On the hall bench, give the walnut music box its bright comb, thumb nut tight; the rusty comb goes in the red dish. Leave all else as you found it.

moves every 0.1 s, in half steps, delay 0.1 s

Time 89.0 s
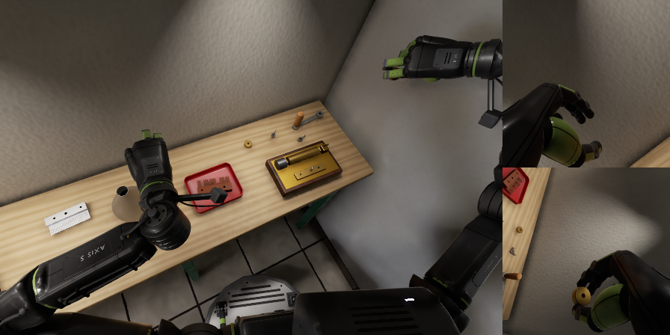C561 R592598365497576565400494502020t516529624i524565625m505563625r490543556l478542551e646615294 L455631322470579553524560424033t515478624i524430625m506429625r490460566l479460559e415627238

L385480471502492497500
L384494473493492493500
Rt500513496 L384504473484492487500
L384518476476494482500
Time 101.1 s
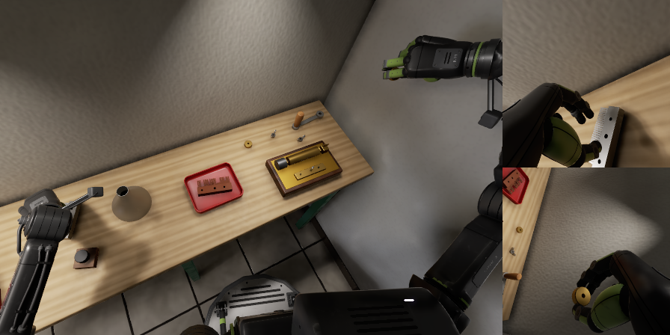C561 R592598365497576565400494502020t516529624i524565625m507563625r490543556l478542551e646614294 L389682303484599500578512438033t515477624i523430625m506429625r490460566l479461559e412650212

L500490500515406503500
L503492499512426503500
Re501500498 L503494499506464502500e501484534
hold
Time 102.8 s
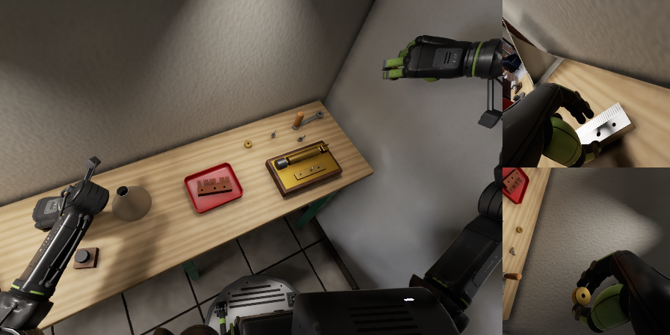C561 R592598365497576565400494502020t516529624i524565625m507563625r490543556l478542551e646614294 L389689302483599499598517505033t515477624i523430625m506429625r490460566l479461559e411645228

L501528498
L503514499
hold
hold
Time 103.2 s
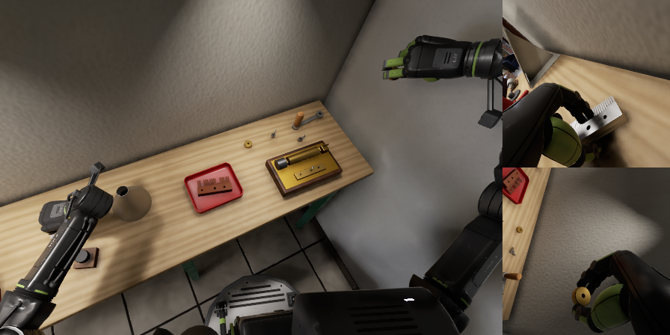C561 R592598365497576565400494502020t516529624i524565625m507563625r490543556l478542551e646614294 L389694302483599499598517505033t515477624i523430625m506429625r490460566l479461559e411646228

Lm501500500
hold
hold
hold
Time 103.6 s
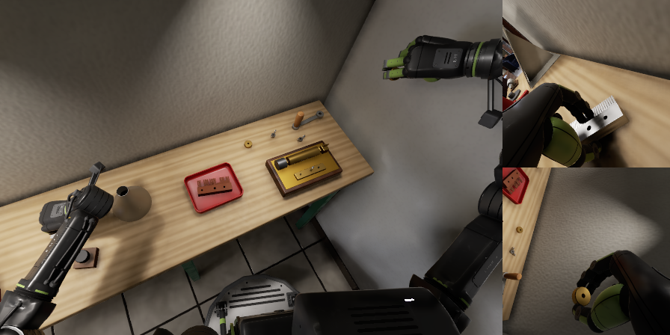C561 R592598365497576565400494502020t516529624i524565625m507563625r490543556l478542551e646614294 L389694302483599499598517505033t515477624i523430625m507429625r490460566l479461559e411646228

Lt500496500i500504500m500504500
L500496500
Lt500496500i500504500m500504500
Lt500501500i500504500m500505500
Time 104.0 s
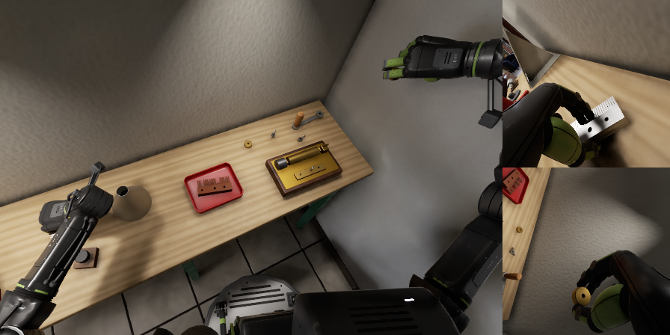C561 R592598365497576565400494502020t516529624i524565625m507563625r490543556l478542551e646614294 L389694302483599499598517504027t515475624i523433625m507432625r490460566l479461559e411646228

Li500504500
Li500504500m500505500
Li500504500m500505500
Li500505500m500505500
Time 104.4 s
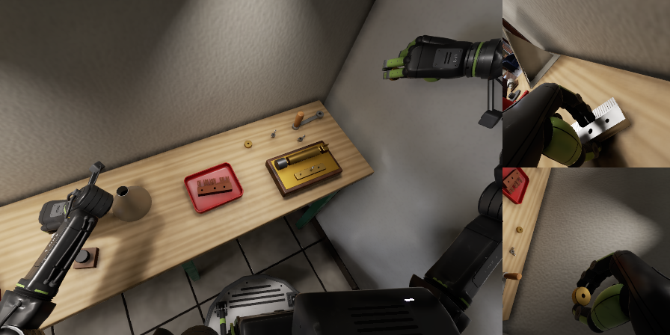C561 R592598365497576565400494502020t516529624i524565625m507563625r490543556l478542551e646614294 L389694302483599499598517505025t515477624i523437625m507437625r490460566l479461559e411646228

L501500498i500505500m500505500
L501498498i500505500m500505500
L501482498i500505500m500505500
L504458498i500501500m499505500
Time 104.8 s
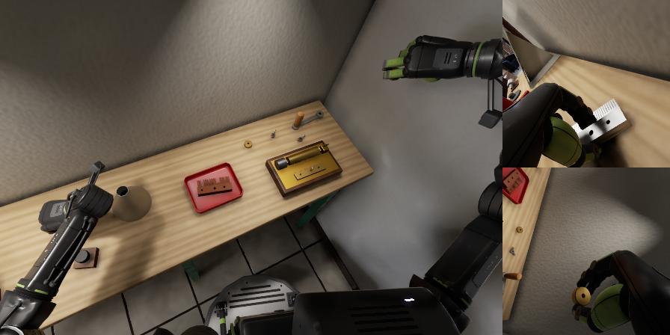C561 R592598365497576565400494502020t516529624i524565625m507563625r490543556l478542551e646614294 L389693302483599499598517504022t515479625i524442626m507441626r490460566l479461559e411646228

L516428501503506499500t500492499i499502499m499502499
L530410506506510499500t501486498i499506498m499504498r500499498l500499498
L553406511510512499500t501482496i499509497m500506497r500500497l501500497
L574412516514514500500t500497501i501503501m500503501r500500501l500500501
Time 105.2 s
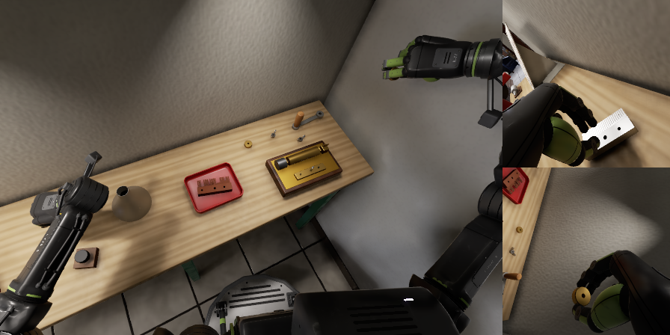C561 R592598365497576565400494502020t516529624i524565625m507563625r490543556l478542551e646614294 L394678303484599503599516500006t516468623i523447624m506446624r490459565l478461558e411645228

L590424517519518501500t499501502i501501502m500502502
L599436520523520498500t499502502r500500502l500500502
L604448521527520499500t500496500e503478517
L607456520529520500500t500495500
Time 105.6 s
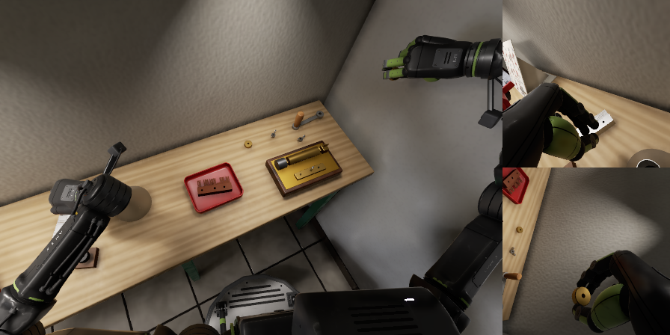C561 R592598365497576565400494502020t516529624i524565625m507563625r490543556l478542551e646614294 L414662308485597520598517489001t515465624i524449626m506449626r490460566l478461560e411642231

L608462522531522501500t500495500
L610468523529524503500t500496501
L612472524528524504500t500495500
L612476524526524505500t500494498i499503498m500503498r500500499e517466557
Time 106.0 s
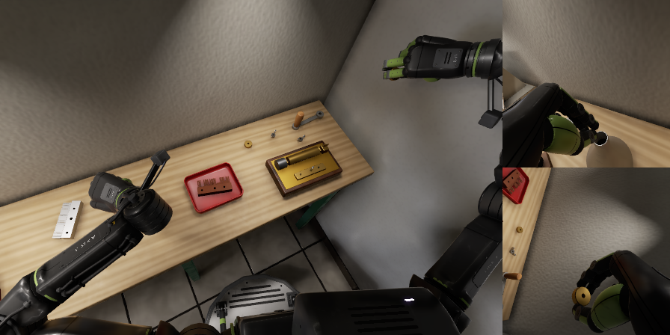C561 R592598365497576565400494502020t516529624i524565625m507563625r490543556l478542551e646614294 L437654314488589544595523478000t515460625i524449626m506450626r490460566l479461560e412637237

L613480525523522506500t500493497i499504498r500500498l500500498e524458569
L614482523519522508500t501492497i499504498m500504498r500500497l501500497e537456582
L615486526515522510500t500497499i499502500m500502500r500500497e550436584
L614488528509522511500m500501499r500500497l501499497e568410574
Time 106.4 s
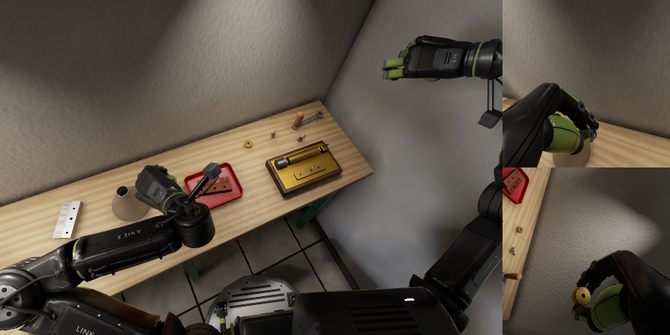C561 R592598365497576565400494502020t516529624i524565625m507563625r490543556l478542551e646614294 L462650320492581559588533467000t515458624i524450625m506450625r490460564l479461557e418629252

L615488526502522511500i499502499r500500497e588394563
L615492526497520512500r500499498e603390552
L612492527491518513500e611400543
L612494527487518513500e608432543
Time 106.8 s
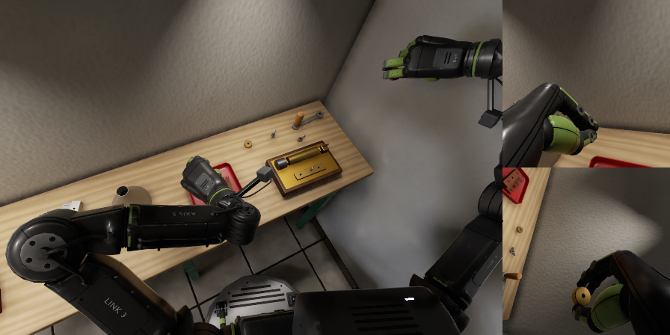C561 R592598365497576565400494502020t516529624i524565625m507563625r490543556l478542551e646614294 L488648327494579561579541454000t515460624i523452625m506450625r490459561l479460555e436607267

L613496529481520511500e598464548
L614500530478520512500e592482549
L614504530474520509500e592492547
L613506529473520508500e592500542
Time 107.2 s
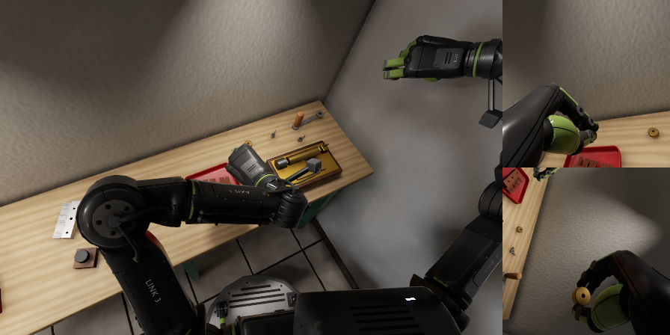C561 R592598365497576565400494502020t516529624i524565625m507563625r490543556l478542551e646614294 L513649334494587549567540438000t514460624i523452625m506450625r490459561l479460555e459596277

L612508531473518508500e592508539
L612512531473518508500e594516539
L610518530474518507500i501499500e590532541
L610524530478516504500e588560549
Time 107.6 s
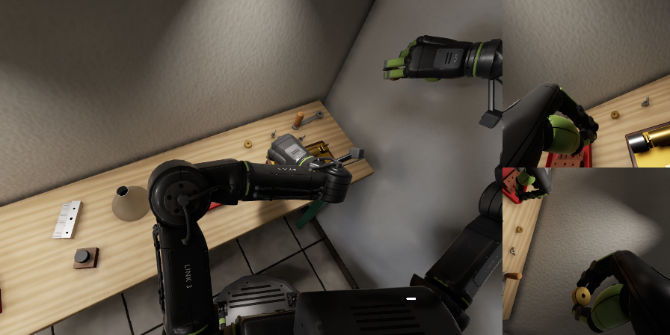C561 R593598365497576565400494502020t516529624i524565625m507563625r490543556l478542551e646614294 L538651340493595530555529422000t514460624i523452625m506450625r490459561l479460555e480598286

L607534528482516502500t500497499e585580552
L598542527484514502500e587572536
L579550522489512502500e574556518
L556556513496510502500e554556517
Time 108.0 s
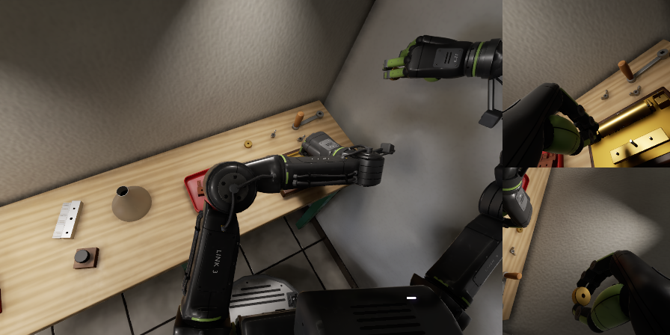C561 R592598365497576565400494502020t516529624i524565625m507563625r490543556l478542551e646614294 L561660346493598516546518413000t514460624i524452625m506450625r490459561l479460555e499612296

Rt502513497i498492498m499494498 L529552507500506500500e527554518
L508540503
L498520499
L497504498
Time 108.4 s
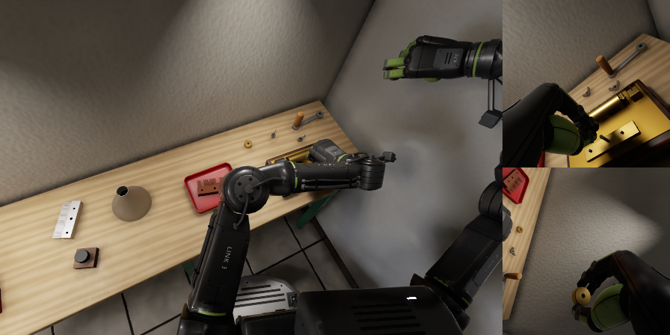C561 R592598365497576565400494502020t516529624i524565625m506563625r490543556l478542551e646614294 L567671348492599515542517411000t514460624i524452625m506450625r490459561l479460555e506622299

hold
hold
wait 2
L497498498
L495496497
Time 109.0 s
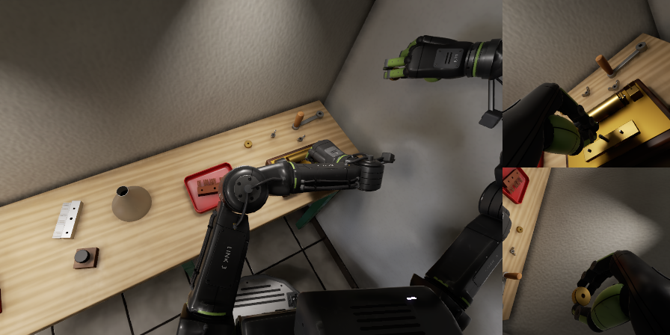C561 R592598365497576565400494502020t516529624i524565625m506563625r490543556l478542551e646614294 L567671348493599515542517411000t514460624i524452625m506450625r490459561l479460555e506622299

Rt500514496m500496498
hold
L498498499
hold
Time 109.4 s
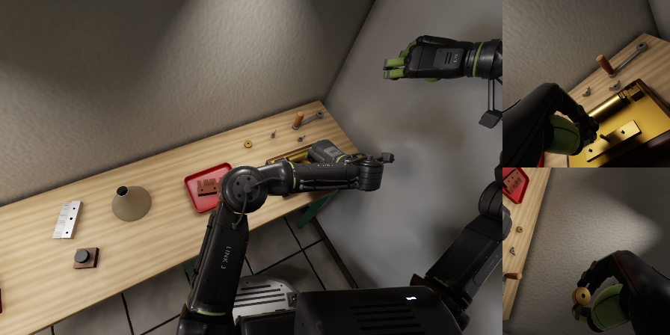C561 R592598365497576565400494502020t515529624i524565625m506563625r490543556l478542551e646614294 L566671348493599515542517411000t514460624i524452625m506450625r490459561l479460555e506622299

hold
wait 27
L497494498
L493478496t500499499i501494501m500499500r500500501l500500501
L484458494501496498500t500508500i503487502m500490501r500500502l500500502
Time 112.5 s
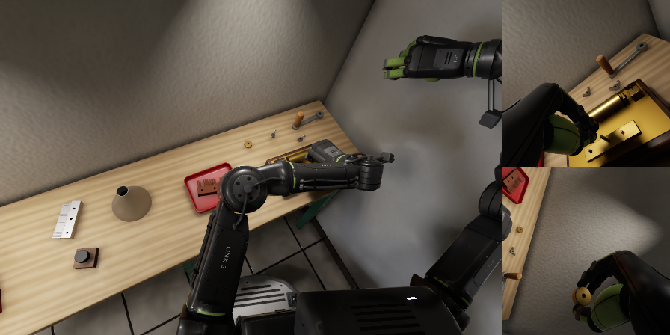C561 R592598365497576565400494502020t515529624i524565625m506564625r490543556l478542551e646614294 L566671348493599515542517411000t514460624i523452625m506450625r490459561l479460555e506622299

L458446487506492499500t500516500i502480501m500482501l500502503
L428442478508490498500t500517500i501483500m500481501r500500502l500502503
L405448473514488497500i499486498m500488500r500500502l500501502e415462491
L393458470519486496500r500500502e410440473
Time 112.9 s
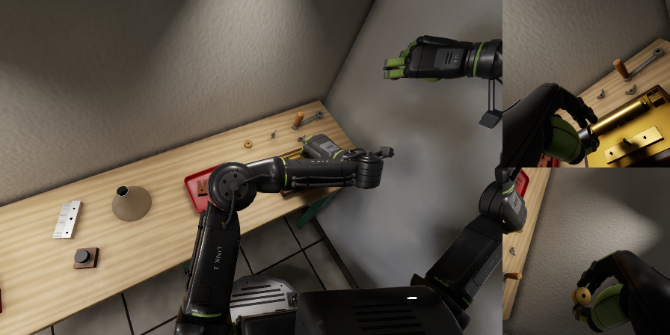C561 R593598365496576565400494502020t515529624i524565625m506564625r490543556l478542551e646614294 L558660346493598518547520414023t514473624i525437627m506434626r490459563l479462558e498616298

L385468467522484496500t501501501r500500502l500499501e410426455
L385474464525482495500t501500500i499499500e410444455
L385480464528482494500e415454451
L385484467529482493500e426444434
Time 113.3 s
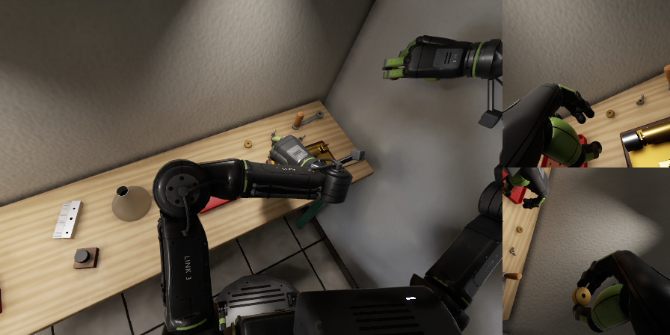C561 R592598365497576565400494502020t515529624i524565625m506564625r490543556l478542551e646614294 L534653339493594534557532424034t515478625i524429626m506429625r490459565l478461559e477604290

L384488466528480490500e425458436
L383490463527480489500e417486447
L382492465524480489500e411506453
L382496467519480489500e409518449
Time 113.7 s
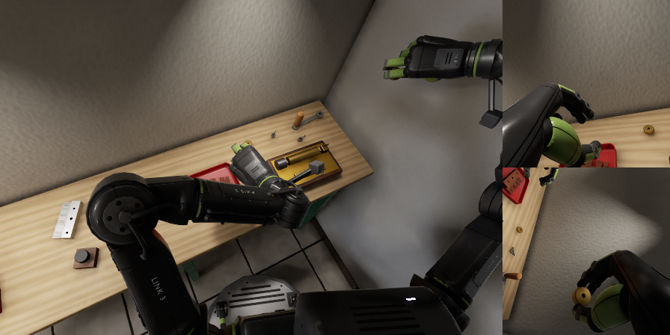C561 R593598365496576565400494502020t515529624i524565625m506564625r490543556l478542551e646614294 L509650333494585553569542441033t515477624i523429626m506429625r490459565l478461559e459596277

L384498468515478488500e408526443
L384498468511478488500e409534435
L384498468503478488500e408542425
L384500468496478488500e415550419
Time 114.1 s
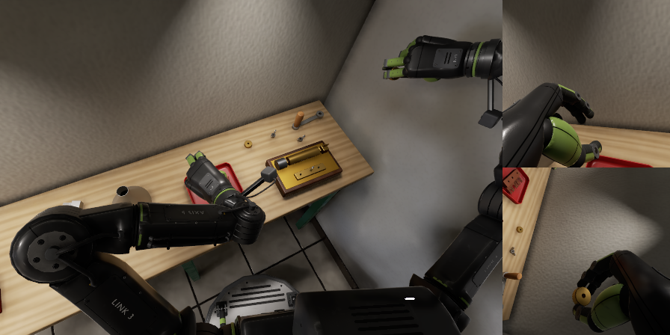C561 R592598365497576565400494502020t515529624i524565625m506564625r490543556l478542551e646614294 L483650326492578562581541458033t515478624i523429626m506429625r490459565l478461559e438602264

L385502471491478489500e425554418
L386506472485478490500e436558419
L386508472479476491500e448564430
L386508472477476492500
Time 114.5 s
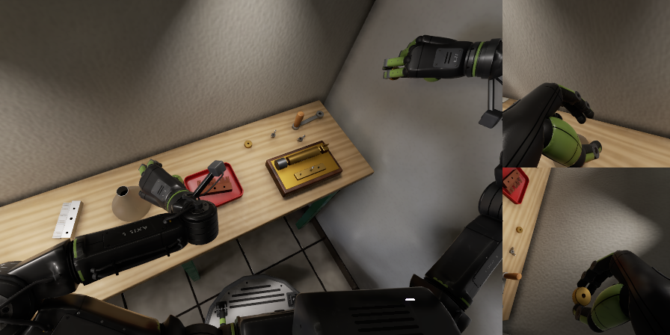C561 R592598365497576565400494502020t515529624i524565625m506564625r490543556l478542551e646614294 L458651320490583555590531470033t515478624i523429626m506429625r490459565l478461559e421614246

L385510474473474494500
L387514475469474496500
L388518476468476498500
L390524475468478498500e492526480
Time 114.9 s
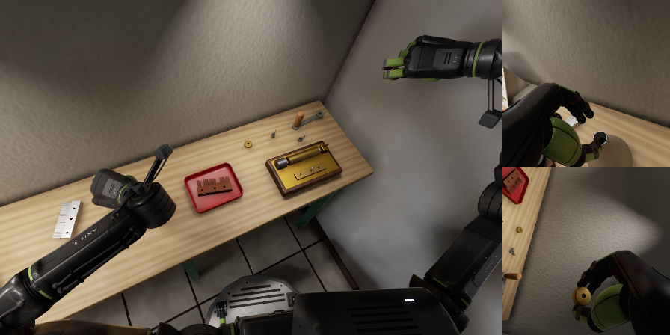C561 R592598365497576565400494502020t515529624i524565625m506564625r490543556l478542551e646614294 L436654314487592538596521480033t515478624i523429626m506429625r490459565l478461559e414626235

L390530475471478500500e494522484
L393534477474478502500e493524488
L397544477479480503500
L406554478483482503500
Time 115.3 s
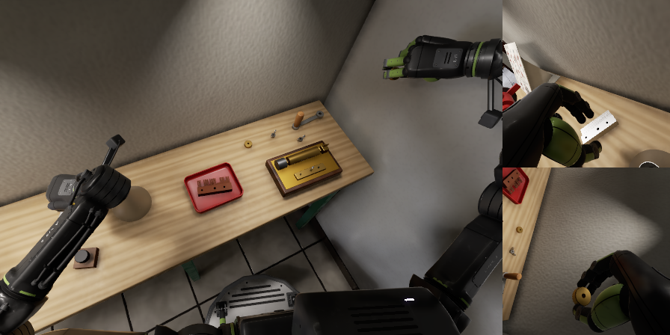C561 R592598365497576565400494502020t515529624i524565625m506564625r490543556l478542551e646614294 L408661307485598511599516494033t515478624i523429626m506429625r490459565l478461559e412632231

L427562483489486502500
L448566487493490503500
L473558494
L494542498501498503500
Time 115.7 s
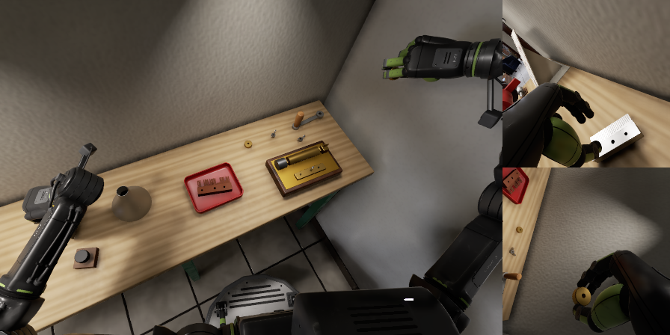C561 R592598365497576565400494502020t515529624i524565625m506564625r490543556l478542551e646614294 L391675303484599499599516503033t515478624i523429626m506429625r490459565l478461559e411638229

L503520499
hold
hold
hold
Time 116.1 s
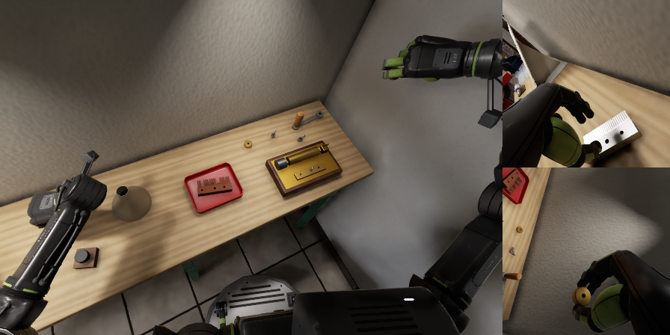C561 R592598365497576565400494502020t515529624i524565625m506564625r490543556l478542551e646614294 L390681303483599499598517504033t515478624i523429626m506429625r490459565l478461559e411640228

hold
L503498499
L506496499
hold
L503496499
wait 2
L503528499e498516503
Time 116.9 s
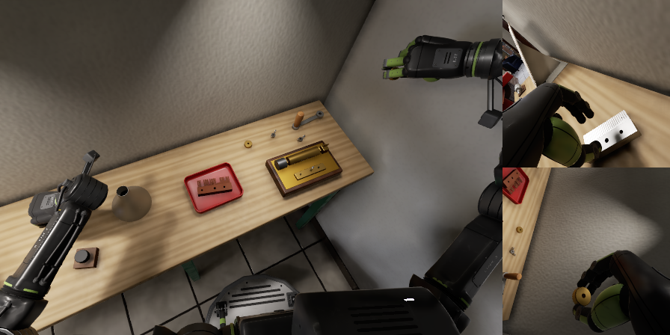C561 R592598365497576565400494502020t515529624i524565625m506564625r490543556l478542551e646614294 L391681303483599499598517504033t515478624i523429626m506429625r490459565l478461559e411640228

L503556499500498500500
L501562498
L503544499
L504524498
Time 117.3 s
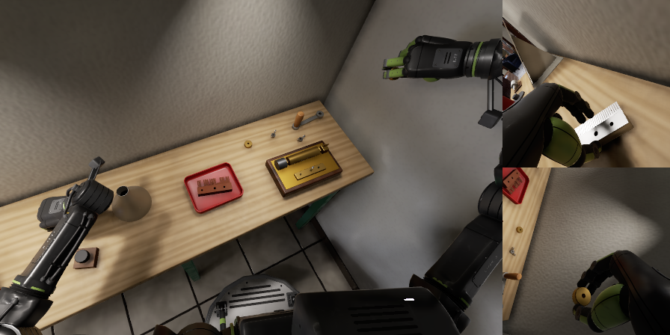C561 R592598365497576565400494502020t515529624i524565625m506564625r490543556l478542551e646614294 L391690303483599499598517505033t515478624i523429626m506429625r490459565l478461559e411643229

hold
hold
hold
Lt500496500i500506500m500505500
L500498500
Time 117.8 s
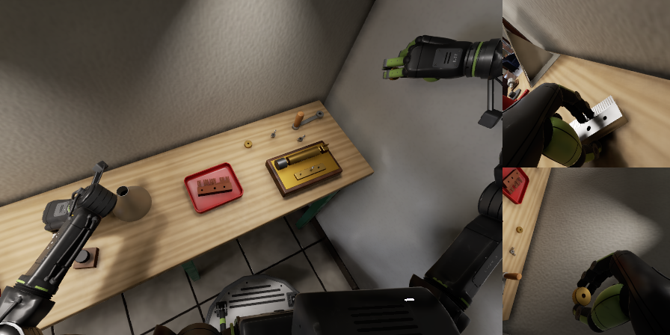C561 R592598365497576565400494502020t515529624i524565625m506564625r490543556l478542551e646614294 L391694303483599499598517505033t515478624i523429626m506429625r490459565l478461559e411643229

Lt500496500i500506500m500505500
Lt500497500i500506500m500505500
Lt500497500i500506499m500505500
Lt500497500i500502499m500501499
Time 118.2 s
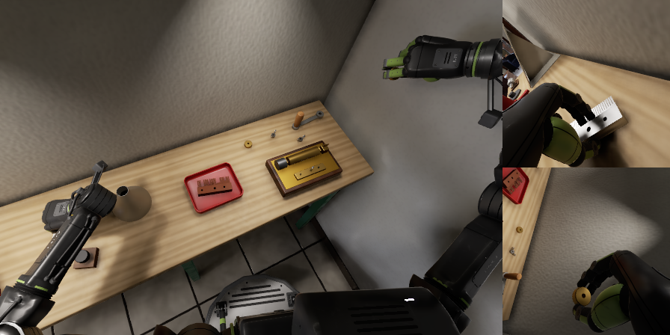C561 R592598365497576565400494502020t515529624i524565625m506564625r490543556l478542551e646614294 L391694303483599499598517505023t515473624i524435626m506435625r490459565l478461559e411643229

Li500503499m500501499
Lt500491498i499506499m500504499r500500499l501500499
Lt501485496i499509498m500508498r500500497l501500497
Lt501483495i499510497m499508497
